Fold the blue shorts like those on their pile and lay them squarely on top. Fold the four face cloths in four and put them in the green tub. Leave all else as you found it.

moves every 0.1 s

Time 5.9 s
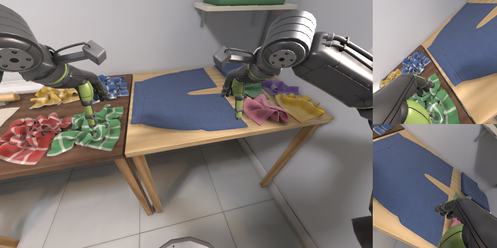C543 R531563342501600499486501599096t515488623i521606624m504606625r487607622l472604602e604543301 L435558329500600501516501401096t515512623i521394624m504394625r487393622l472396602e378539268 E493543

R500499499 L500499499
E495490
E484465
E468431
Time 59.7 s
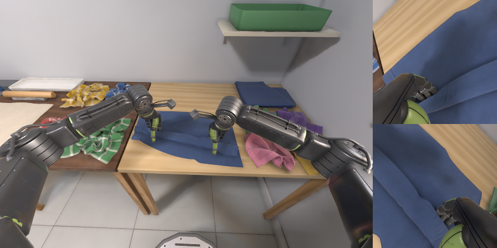C545 R524621340499594466502534594070t515504624i521589625m504589625r487589622l472592608e592576297 L462620355499594466497466406070t515496624i521411625m504410625r487410621l472408608e403572299 E502545

R500499499
hold
hold
R501498497 L499498497
R502498493 L498497494
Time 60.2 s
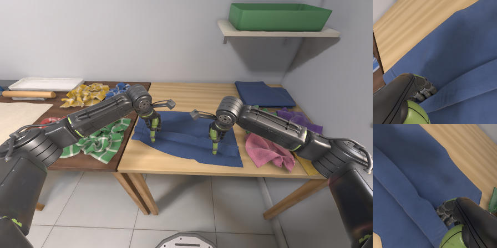C545 R524620339499594466502534594070t515504624i521589625m504589625r487589622l472592608e592576297 L461619355499594466497466406070t515496624i521411625m504410625r487410621l472408608e403572298 E502545

R503497489 L496497491e493496497
R503497487 L495497489
R503497486 L495496488
R504497486 L495497488
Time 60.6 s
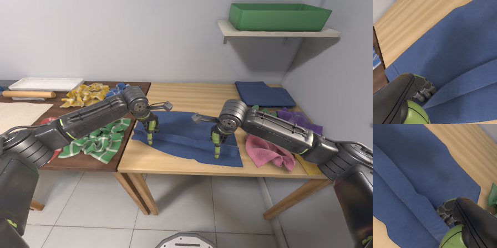C545 R526619334499594466502534594070t515504624i521589625m504589625r487589622l472592608e595576295 L459618350499594466497466406070t515496624i521411625m504410625r487410621l472408608e399571296 E502545

R504497486 L495497488
R504498486 L495498488
R504499486 L495499489
R504499486 L495499489
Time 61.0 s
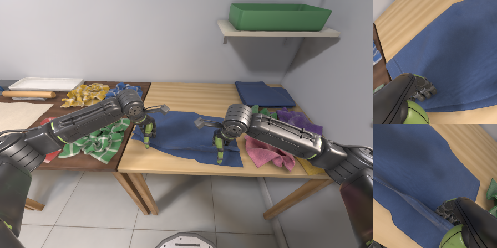C545 R527619329499594466502534594070t515504624i521589625m504589625r487589622l472592608e598577293 L457618345499594466498466406070t515496624i521411625m504410625r487410621l472408608e396571293 E502545

R505499487 L495498489
R505499487 L494499489
R504499486e508497495 L495499490
R505499486 L495499490
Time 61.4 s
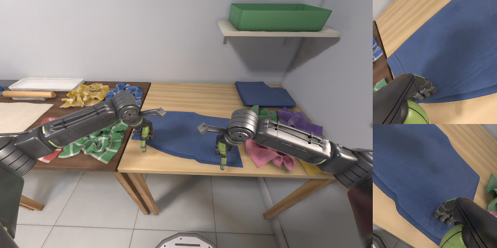C545 R530619323499594466502534594070t515504624i521589625m504589625r487589622l472592608e601576290 L455618341499594466498466406070t515496624i521411625m504410625r487410621l472408608e392571291 E502545

R505499486 L495499489
R505500486 L494499489
R505499487 L494499489
R504499487 L495499489
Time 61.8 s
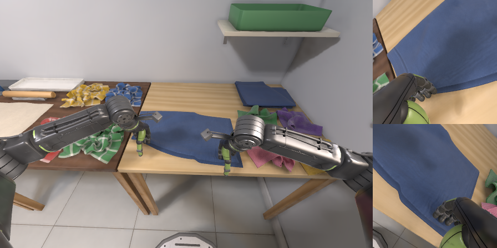C545 R532619318499594466502534594070t515504624i521589625m504589625r487589622l472592608e605576287 L452618337499594466497466406070t515496624i521411625m504410625r487410621l472408608e389571288 E502545

R504499486 L494499489499500500500
R504500486 L494499489
R505500486 L494499488
R505500486 L494499488
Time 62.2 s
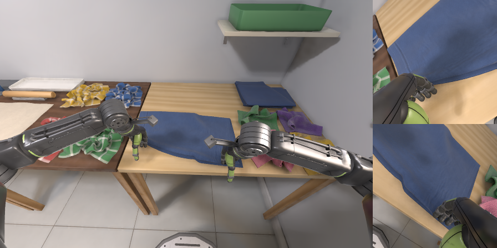C545 R534619312499594466502534594070t515504624i521590625m504589625r487589622l472592608e607577285 L450618332499594465497465406070t515496624i521411625m504410625r487410621l472408608e386570284 E502545

R505499486 L494499488
R504499487 L494500488
R503500489 L495500490
R502500492 L497499493
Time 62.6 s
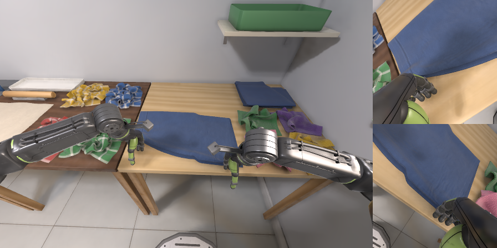C544 R535619307499594466502534594070t515504624i521590625m504589625r487589622l472592608e610577282 L447618328499594466497466406070t515496624i521411625m504410625r487410621l472408608e383570281 E502545

hold
R501499498 L500499498
hold
hold
L500495501502503500500t500493500i500505500m500506500r500505500l500506501
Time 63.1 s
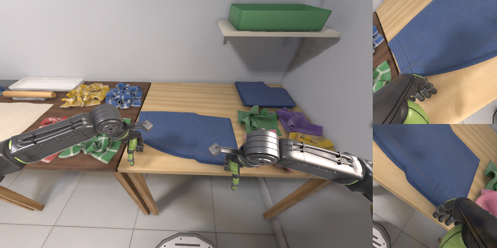C544 R536619306499594466502534594070t515504624i521590625m504589625r487589622l472592608e610577281 L447618327499594466497466406070t515496624i521411625m504410625r487411621l472408608e382570280 E502545

L500491503503506500500i500510500m500510500l500507501
L500486505505510499500i500504500m500505500r500505500
L500482507506513499500t500495500i500505500m500505500r500505500l500504500
L499481509507514499500t500496500i500501500m500501500r500505500l500503500
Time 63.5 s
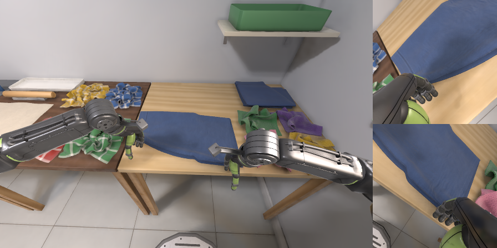C544 R536619306499594466502534594070t515504624i521590625m504589625r487589622l472592608e610577282 L447612330495596474481473406055t515488624i521418626m504418625r487417621l472416609e381568279 E502545

L499483510506514498500t501487499i500507499m500503499
L499486509506514498500t500495500i500503500m500501500
L499488510506514498500t501487498i500508499m500505499
L498491510505514497500t500505501i500498501m500500501
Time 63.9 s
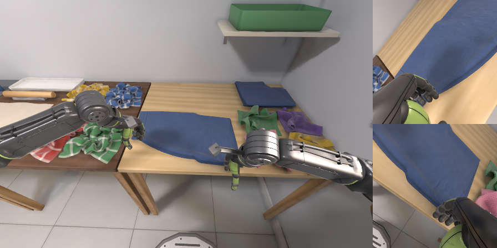C544 R536619306499594466502534594070t515504624i521590625m504589625r487589622l472592608e610577282 L446607335493598483460482410039t516477623i521425625m504422625r488420621l472418609e379566277 E502545

L498494511505514497500e495494495
L498497511505514497500m500498501e497497496
L498498512505515497500e498500497
L497500512504515497500
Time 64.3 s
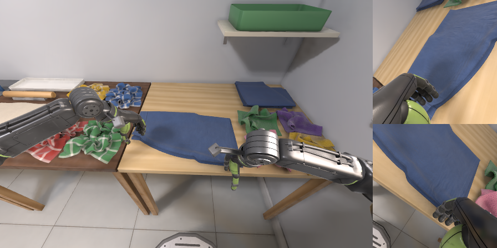C544 R536619306499594466502534594070t515504624i521590625m504589625r487589622l472592608e610577282 L445606341494599492441490420049t515485625i521421626m504420626r488420621l472418609e378564276 E502545

L496500513504514496500
L496500514504514496500
L496500515504515496500
L497501515504515496500
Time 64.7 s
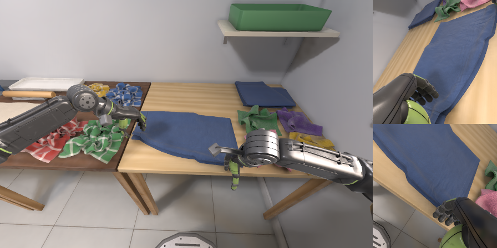C544 R536619306499594466502534594070t515504624i521590625m504589625r487589622l472592608e610577282 L443606348499600498424498435049t515485625i521421626m504420626r488420621l472418609e378566276 E502545

L496501516503514496500
L496501516503515497500
L495501516503515497500
L496502515502515496500
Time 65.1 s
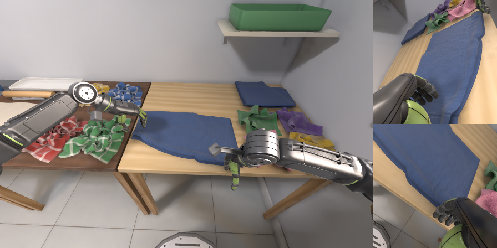C544 R536619306499594466502534594070t515504624i521590625m504589625r487589622l472592608e610577281 L441607355504600502412504453049t515485625i521421626m504420626r487420621l472418609e382568280 E502545

L495502515502515496500
L496503515502515497500
L496504516502515497500
L496507515501515497500
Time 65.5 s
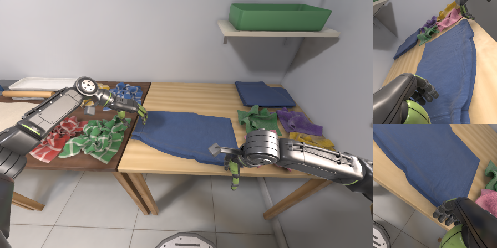C545 R536619306499594466502534594070t515504624i521590625m504589625r487589622l472592608e610577281 L439610362510599502404511475049t515485625i521421626m504420626r487420621l472418609e388571287 E502545

L496510515501515498500
L497513515501515498500
L497516514501514498500
L497514512501512498500
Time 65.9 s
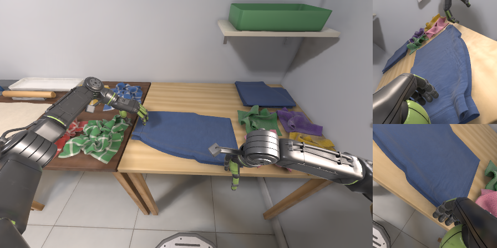C545 R536619306499594466502534594070t515504624i521590625m504589625r487589622l472592608e610577281 L438616369515599500401515497049t515485625i521421626m504420626r487420621l472418609e400572297 E502545

L498509508500509499500
L499504503
hold
R500499499 L499499498501500500500
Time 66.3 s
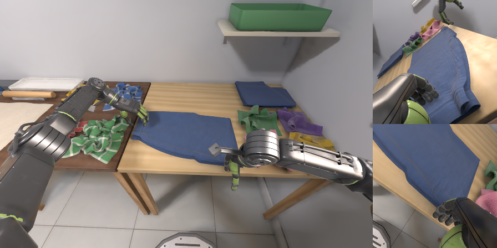C545 R536619306499594466502534594070t515504624i521590625m504589625r487589622l472592608e610577281 L437618370515599499401515503049t515485625i521421626m504420626r487420621l472418609e407571301 E502545

hold
hold
L500501499
L500503499
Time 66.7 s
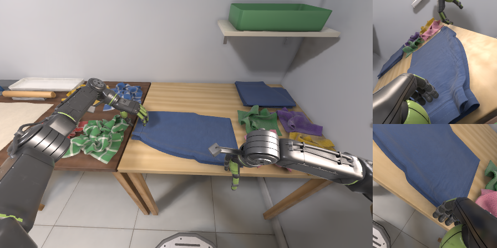C545 R536619306499594466502534594070t515504624i521590625m504589625r487589622l472592608e610577281 L437619370516599500401516503049t515485625i521421626m504420626r488420621l472418609e407571301 E502545

L501506499
L501508499
L500509499
L500509499
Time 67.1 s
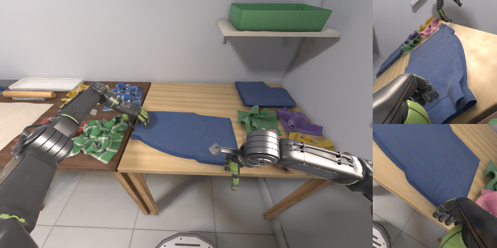C545 R536619306499594466502534594070t515504624i521590625m504589625r487589622l472592608e610577281 L437623370516599500401516503049t515485625i521421626m504420626r487420621l472418609e408572301 E502545

L501507499
L500504499
L500505499
Lt499501500
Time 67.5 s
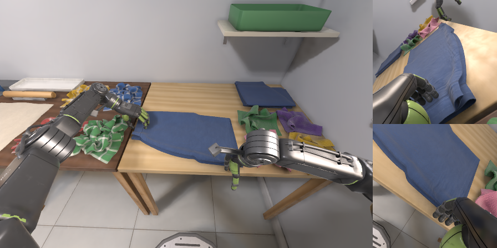C544 R536619307499594466502534594070t515504624i521590625m504589625r487589622l472592608e610577282 L437624371515599500401515503050t516485624i521421626m504420626r488420621l472418609e409573302 E502545

hold
hold
L502503498500500501500t499495500i500506500m500505500r500505500l500504500
L504503498i500506499
L504502498t499495500i500506499m500505500r500505500l500504500
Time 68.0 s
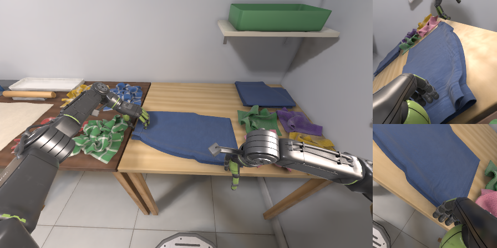C544 R536619307499594466502534594070t515504624i521590625m504589625r487589622l472592608e610577282 L438624371513599500401513503046t516485624i521425626m504424626r488423621l472421609e409573302 E502545

L504502498i500507500m500505500r500505500l500504500
L504502498500500498500t500495500i500504500m500505500r500505500l500504500
L504502498499500497500i500505500m500505500r500505500l500504500
L504502498499500497500t500495500i500506500m500506500r500505500l500505500
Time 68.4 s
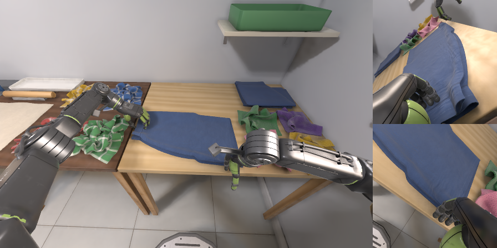C544 R536619307499594466502534594070t515504624i521590625m504589625r487589622l472592608e610577282 L439624371515599500401515503038t515484625i521431625m504430626r488429621l472426609e409573302 E502545

L504503498500500496500t500494500m500506500r500505500l500505500
L504503498500500496500t500494500i500505500m500506500r500505500l500505500
L504503498500500496500t500493500i500506500m500506500r500505500l500505500
L504504498500500494500t500493500i500506500m500506500r500505500l500505500
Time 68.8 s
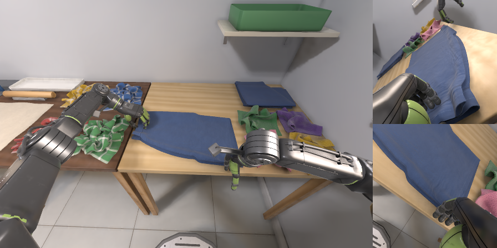C544 R536619307499594466502534594070t515504624i521590625m504589625r487589622l472592608e610577282 L440623371519598500402519503029t515481625i521437626m504437626r488435621l472432609e410574302 E502545

L504504498499500493500t500492500i500506500m500506500r500505500l500505500
L504505498499500493500t500492500i500506500m500506500r500505500l500506500
L505505498499501492500t500492499i500506499m500506499r500505500l500506500
L503505498499500493500t500492499i500507499m500506499r500505500l500506500
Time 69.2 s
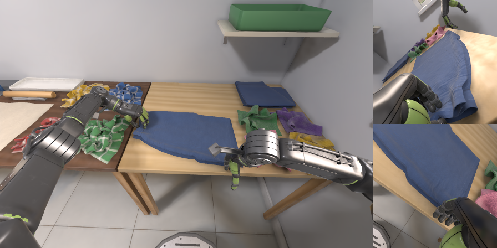C544 R536619307499594466502534594070t515504624i521590625m504589625r487589622l472592608e610577282 L441623371529596500404529503015t515474625i521444626m504444626r488441622l472439609e413574303 E502545

L503505498500500496500t500493500i500506500m500506500r500505500l501506500
Lt500495500i500505500m500505500r500505500l501506500
Lt500496500i500505499m500505500r500505500l500506500
Lt500494500m500505500r500505500l500506500
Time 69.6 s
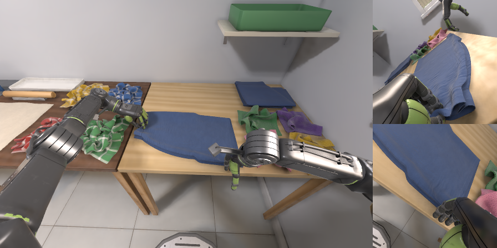C544 R536619307499594466502534594070t515504624i521590625m504589625r487589622l472592608e610577282 L442624371532595500405532503004t515469625i521450626m504449626r487447622l472446610e413574303 E502545

Lt500493500i500504499m500505499r500505500l500505500
Lt501491498i500504498m500503498r500504500
L502504498t502479493i499511496m501507496
Lt503469487i498517493m501510495
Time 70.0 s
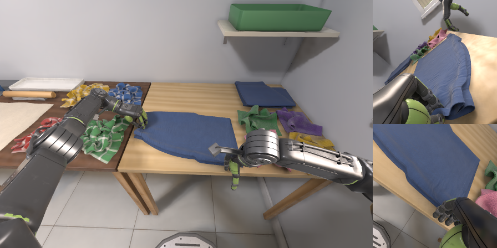C544 R536619307499594466502534594070t515504624i521590625m504589625r487589622l472592608e610577282 L442624371532595500405532503001t515467625i521451625m504451626r487452622l472451610e413574303 E502545

Lt504468486i498518492m501511495
hold
Lt504467486
L501501498
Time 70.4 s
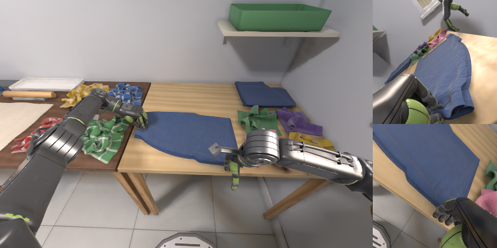C544 R536619307499594466502534594070t515504624i521590625m504589625r487589622l472592608e610577282 L442624371532595500405532503000t514466625i520452625m502453626r487453622l472451610e413575303 E502545

L501497498499500499500
L502491498499500498500
L504484498500500498500
L504479498500500498500
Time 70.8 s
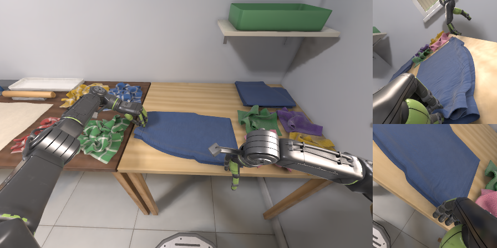C545 R536619306499594466502534594070t515504624i521590625m504589625r487589622l472592608e610577281 L443619370534594499406534503000t514465625i520451625m502453626r487453622l472451610e411575302 E502545

L504477498500500498500e492492499
L505477499500500498500
L507478498500500497500
L508477498500500497500
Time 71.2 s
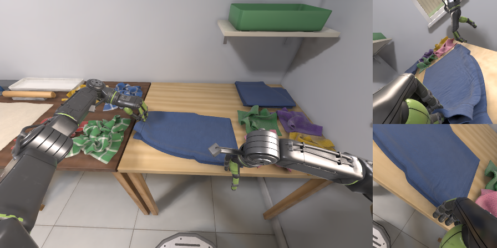C545 R536619306499594466502534594070t515504624i521590625m504589625r487589622l472592608e610577281 L446610370538593499407538503000t514465625i520451625m502453626r487453622l472451610e408572301 E502545

L508478498500500498500
L509478499500500498500
L509479499500500498500
L510479498500500498500
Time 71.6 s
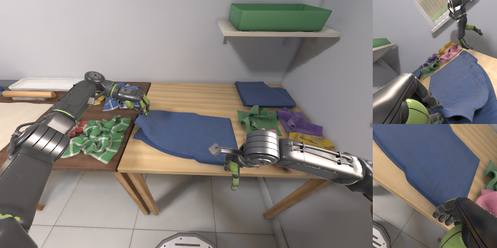C545 R536619306499594466502534594070t515504624i521590625m504589625r487589622l472592608e610577281 L450601370540592499409540503000t514465625i520451625m502453626r487453622l472451610e407570301 E502545

L511480498500500498500
L511481498
L509485499500500499500
L506490499
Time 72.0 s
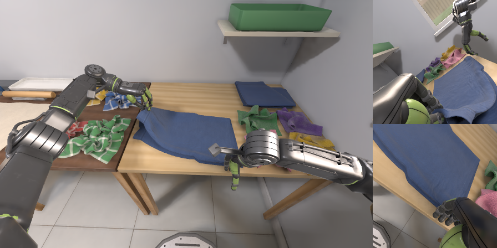C545 R536619306499594466502534594070t515504624i521590625m504589625r487589622l472592608e610577281 L454594370542591499409542503000t514465625i520451625m502453626r487453622l472451610e407569302 E502545

L503495499
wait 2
L500499498
L500500498
L497503499
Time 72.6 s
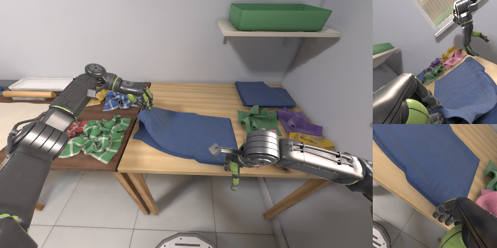C545 R536619306499594466502534594070t515504624i521590625m504589625r487589622l472592608e610577281 L455594370542591499409542503000t514465625i520451625m502453626r487453622l472451610e407569302 E502545

L494507499
L492511499500500501500
L490515500
L490516499500500502500
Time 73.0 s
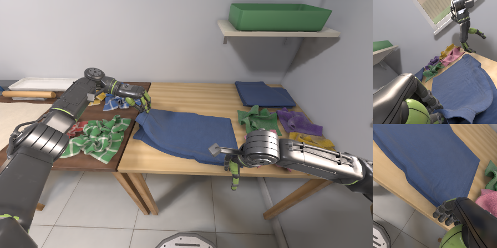C545 R536619306499594466502534594070t515504624i521590625m504589625r487589622l472592608e610577281 L451599370541591499409541503000t514465625i520451625m502453626r487453622l472451610e407570301 E502545

L490516499500500502500
L490517499501500502500
L491517499501500502500
L491517499500500503500
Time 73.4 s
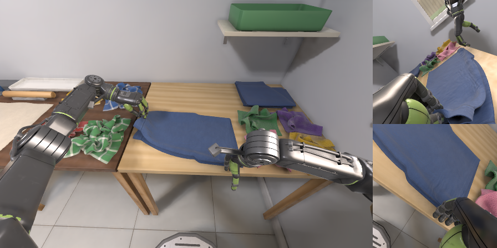C545 R536619306499594466502534594070t515504624i521590625m504589625r487589622l472592608e610577281 L447607370539592500408539503000t514465625i520451625m502453626r487453622l472451610e408572301 E502545

L492517499500500503500
L492517500500500503500
L492517500500500503500
L493517499501500503500
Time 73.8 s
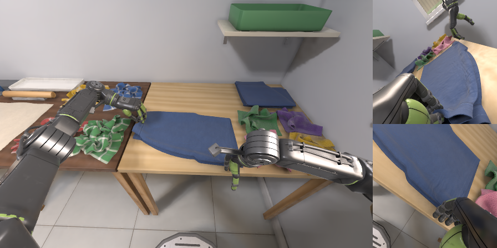C545 R536619306499594466502534594070t515504624i521590625m504589625r487589622l472592608e610577281 L443615370535594499406535503000t514465625i520451625m502453626r487453622l472451610e410573302 E502545

L494517498501500503500
L495514499500500503500
L497509499500500503500
L498504499
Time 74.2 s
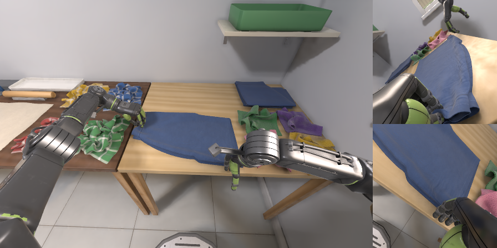C545 R536619306499594466502534594070t515504624i521590625m504589625r487589622l472592608e610577281 L441621370531595499405531503000t514465625i520451625m502453626r487453622l472451610e412574303 E502545

L499501498
hold
hold
L499498499500500501500t504470487i499517492m503507495r500499500
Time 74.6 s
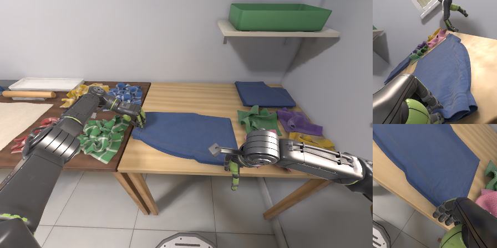C545 R536619306499594466502534594070t515504624i521590625m504589625r487589622l472592608e610577281 L440622370530595499405530503000t514465625i520451625m502453626r487453622l472451610e412574303 E502545

L499498500500500502500t503485494i500502499m501496499r498489502l496490502
L499498500500500503500t501512500i501477502m500472502r498472503l498477503
L499497499500500503500t500530500i501462501m499462501r499465501l501468501
L499497499500500503500t500536501i500466500m500468500r500469498l504473499
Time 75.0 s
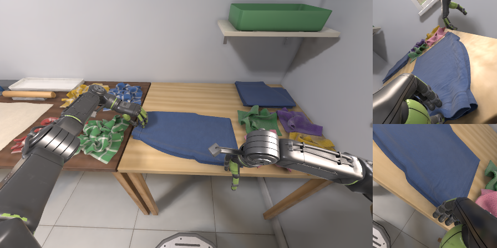C545 R536619306499594466502534594070t515504624i521590625m504589625r487589622l472592608e610577281 L439622370527596499404527503027t515473625i521433627m503430628r485429625l470430613e412573303 E502545

L500497499501500504500t500524500i500483499m501485498r502483497l502481496e495496500
L500497500501500504500t500508499i500492498m500492498r502491498l501489497
L499497499500500503500
L500497499500500503500
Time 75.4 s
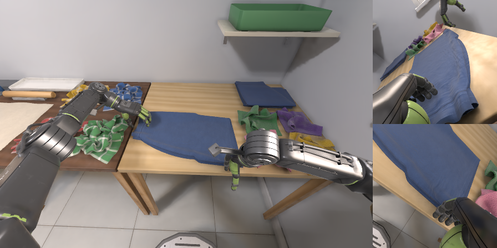C545 R536619306499594466502534594070t515504624i521590625m504589625r487589622l472592608e610577281 L439621371522598499402522503069t515496624i521412625m504412625r488411622l473411609e410572303 E502545

L500497499500500503500m500499500
L501497499500500503500l500499500
L501498499500500503500
L501497499501500503500
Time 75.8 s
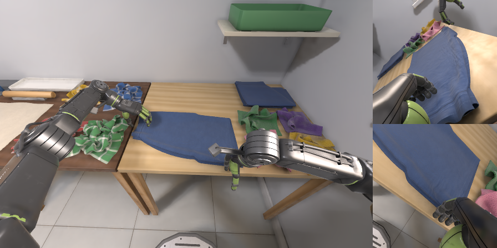C545 R536619306499594466502534594070t515504624i521590625m504589625r487589622l472592608e610577281 L439620371517599499402517503070t515496624i521411625m504411625r488410621l473409609e410571302 E502545

L500497500501500503500
L500497500500500503500
L501496499500500503500
L501496499500500504500
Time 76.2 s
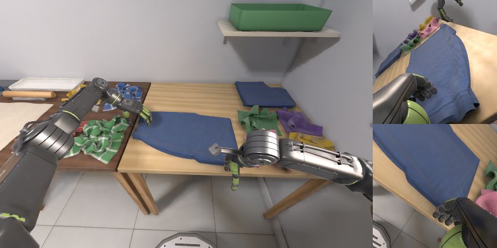C545 R536619306499594466502534594070t515504624i521590625m504589625r487589622l472592608e610577281 L439619371512599500401512503070t515496624i521411625m504411625r488410621l473410609e409570302 E502545

L501496499500500504500
L502496499501500503500
L501497499501500503500
L500498499
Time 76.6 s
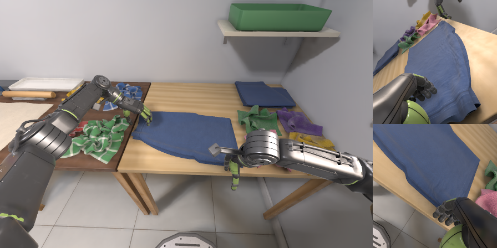C545 R536619306499594466502534594070t515504624i521590625m504589625r487589622l472592608e610577281 L439619371507600500400507503070t515496624i521411625m504411625r488410621l473410609e408569302 E502545

hold
hold
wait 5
L501501499
L502503501
